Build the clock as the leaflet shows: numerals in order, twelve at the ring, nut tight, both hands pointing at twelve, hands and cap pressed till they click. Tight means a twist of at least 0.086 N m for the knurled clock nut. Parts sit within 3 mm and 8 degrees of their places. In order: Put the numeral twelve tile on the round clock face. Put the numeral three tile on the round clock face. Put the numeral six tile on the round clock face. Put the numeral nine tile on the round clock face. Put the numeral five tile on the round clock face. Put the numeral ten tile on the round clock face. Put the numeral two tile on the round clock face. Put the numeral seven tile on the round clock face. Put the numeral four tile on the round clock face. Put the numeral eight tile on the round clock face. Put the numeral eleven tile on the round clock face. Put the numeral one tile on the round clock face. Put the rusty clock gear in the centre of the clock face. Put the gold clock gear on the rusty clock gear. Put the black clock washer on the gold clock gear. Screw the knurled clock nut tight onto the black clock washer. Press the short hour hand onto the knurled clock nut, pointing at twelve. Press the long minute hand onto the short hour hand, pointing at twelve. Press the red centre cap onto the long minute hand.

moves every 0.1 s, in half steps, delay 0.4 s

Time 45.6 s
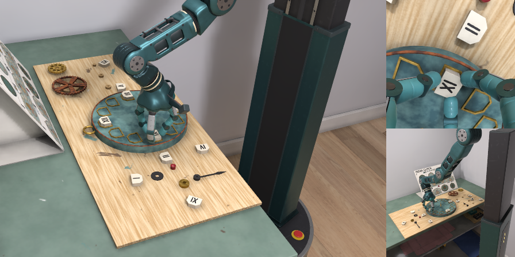C537 R489706522499600500408499462029t500477652i520511653m480512653e520617550

R502486501
R502482501499500502500
R502482501495500504500
R500488500487500516500
R503494504476500528500
R509486518472502537500
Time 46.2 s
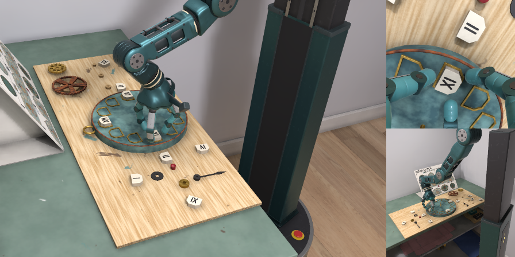C537 R489703523499600500408499462043t500470653i526515653m474515653e522620552

R511474535471506539500
R511466548472510537500
R515468575477518531500
R516470603485526524500
R514478620492532516500
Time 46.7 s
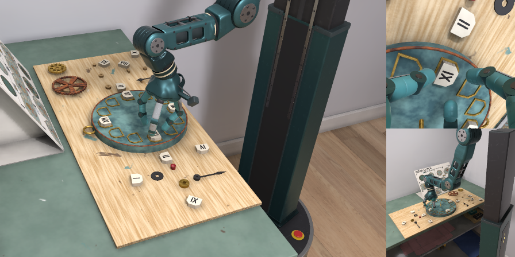C537 R490699525475595481411470466043t500470653i526515653m474515653e543633568

R506486623501530512500
R485496616522502514500
R460504608544468516500
R440512590559438512500
R428516573566422503500
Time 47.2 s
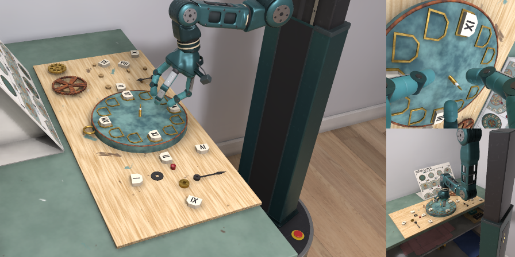C537 R493692551453585479414450490043t500470653i526515653m474515653e567636583

R422518559565416488500
R420520555558414476500
R421522552545412460500
R425526549536416449500
R434534545521430450500
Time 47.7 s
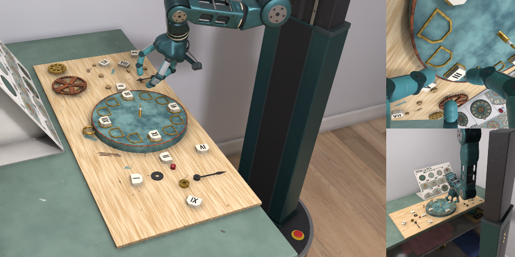C537 R479695574455589493440464428043t500470653i526515653m474515653e558636581

R444542539510446458500
R463540528505468473500
R482530513504486488500
R496518503
hold
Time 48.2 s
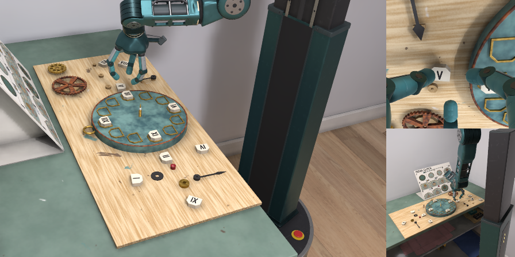C537 R464702585491600498490498400043t500470653i526515653m474515653e534631578

hold
hold
R499516502t500501500i498499500m501499500
R500528500t500505500i495497500m505497500
R500522500t500505500
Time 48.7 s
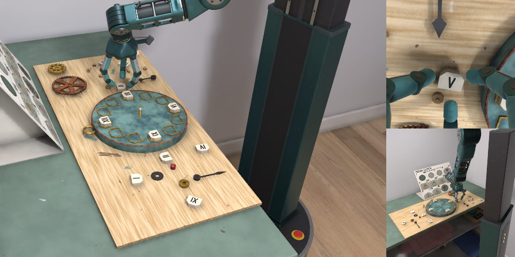C537 R460708588500600500501500400043t500470653i526515653m474515653e521625577

Rt500505500i495497500m505497500
R500500500t500505500i495497500m505497500
Rt500505500i495497500m505497500
Rt500501499i498499499m501499499
R500498500t500503498i494497497m505497497
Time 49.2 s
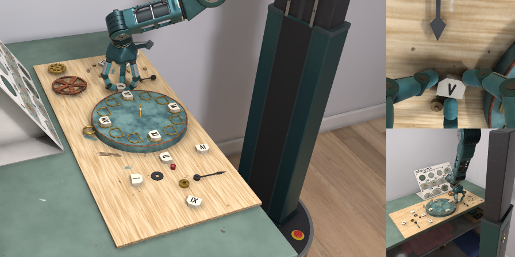C537 R460712588500600500501500400033t500475653i521512653m479512653e519624577

R500492500t500506497i492495496m508495496
R500482500500502500500
R507458495500512504500m507496497
R519438490499526511500
R530440482493554530500
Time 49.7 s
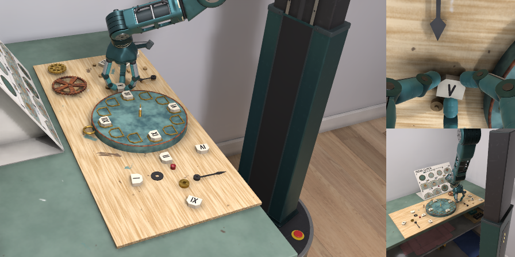C537 R460711588500600500500500400028t500477652i519511653m481511652e519624577

R538454479487580547500
R542468479477596553500
R541476478466598548500
R539484477457598534500
R536488478448600523500
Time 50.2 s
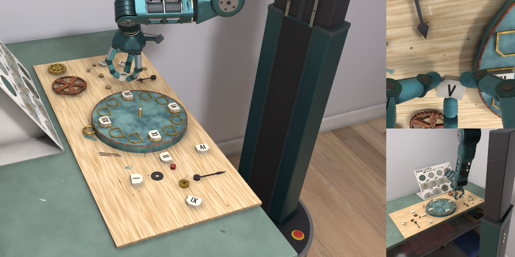C537 R465698585479598499466492406027t500478652i519511653m481511652e535632578

R534492477443600511500
R537494476440600503500
R537496476439598496500
R537498476439598491500
R535502475441598483500
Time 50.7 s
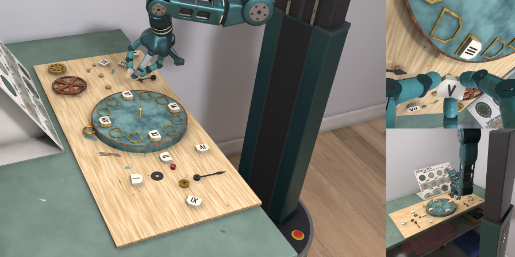C537 R473694579451587498418453467027t500478652i519511653m481511652e551636581

R535506475448598475500
R533510475459598461500
R532516474470592449500
R529530474485576443500
R526542480497556444500
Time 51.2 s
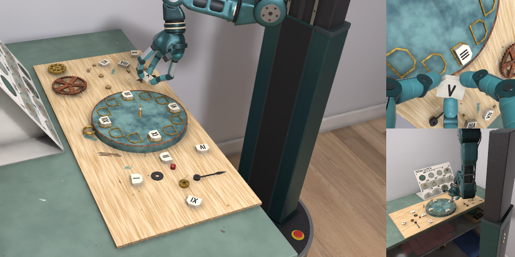C537 R484694572458591496435473571027t500478652i519511653m481511652e562637582

R518540487501532462500
R507528495
R503514499
hold
R502500501
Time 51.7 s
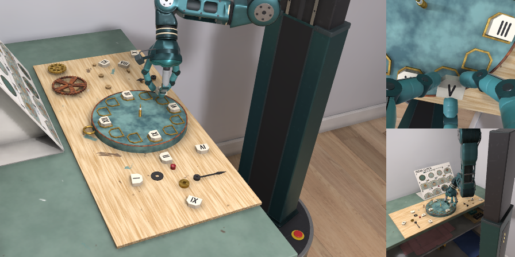C537 R492702567499600500484500599027t500478652i519511653m481511652e555636583

hold
R500502500
R498506499500504500500
R498510499500508500500
R498512499
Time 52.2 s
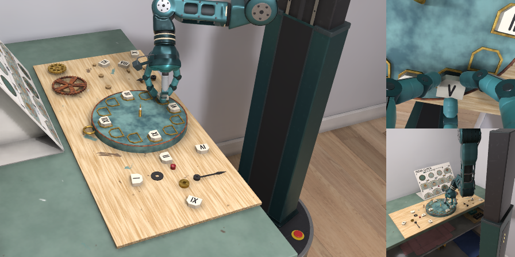C537 R492703567500600500485500599027t500478652i519511653m481511652e555636583

R501510498
R500506500
hold
hold
Rt500503499i494497497m505497498
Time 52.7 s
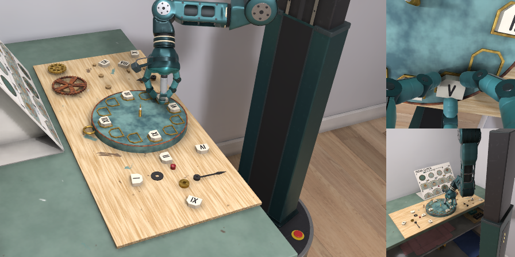C537 R492706566500600500488500599027t500478652i519511653m481511652e555636583

R500500500t500501499i498499499m502499499
Rt500499500i501500500m499500500
Rt500499500i501501500
Rt500498500i502501500m498501500
R500498500t500497500i502501500m498501500
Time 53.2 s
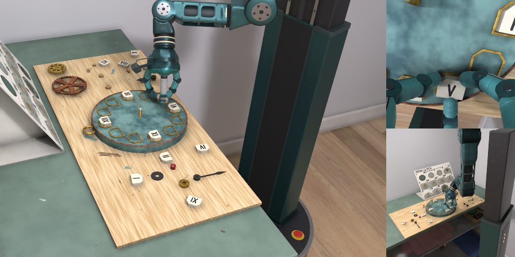C537 R492706566500600500488500599027t500477652i519511653m481511652e554636583

R500492500t500494500i506503500m495503500
R500486500
R499478502500502500500
R498470508500500504500
R493466530499484524500m499501500
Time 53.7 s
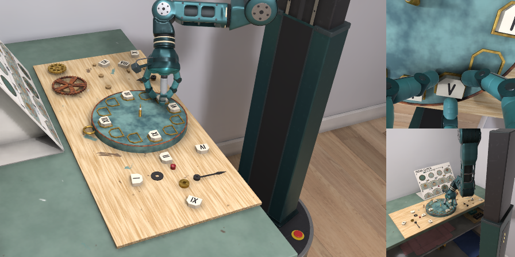C537 R492705567500600500488500599034t500474652i521512653m478512652e555636583

R487468556501464546500
R480468578513442561500
R476468586530426563500
R474468590550416551500
R470468593566414534500
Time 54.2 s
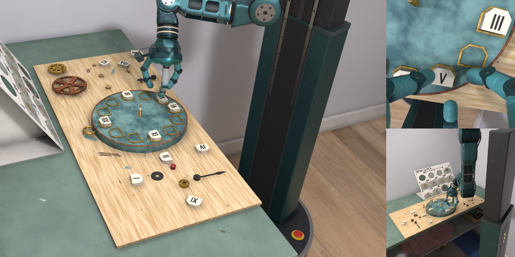C537 R490699571488599499481499598043t500470652i526515653m474515652e558636583

R466468593575414516500
R465468594580414501500
R465468594581414488500
R465466594579414478500
R463466593573414468500
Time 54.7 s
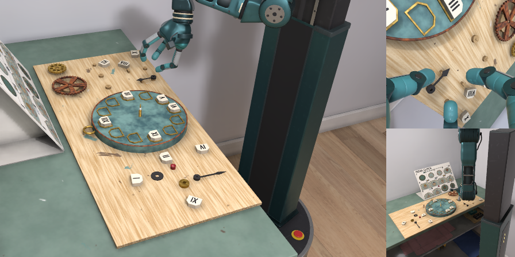C537 R482689596444583508429447546044t500470652i526515653m474515652e565637582

R460466594564412459500
R460468594546412445500
R462470591529416436500
R465472581505430433500
R470476568489446434500
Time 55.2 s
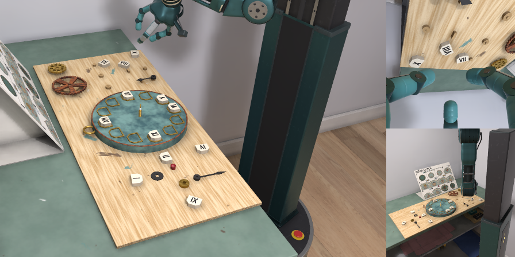C537 R473681621451585518421465449044t500470652i526515653m474515652e551636586

R476480551485468451500
R487486534488486471500
R496492516
hold
hold
